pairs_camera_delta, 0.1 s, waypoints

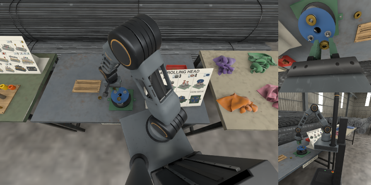R -160 -32 733, 0 46 89, -100 -7 3, 25. Base. Head -20 63. Camera 800, 0 -46 -89

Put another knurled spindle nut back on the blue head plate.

position x=+57 y=+6 z=+20 rotation rx=-0.2 ry=-13.5 rz=-26.6 grip=-25 | base forward=+0 left=+0 turn_left=-0.1 | head pan=+0.1 tilt=-0.2
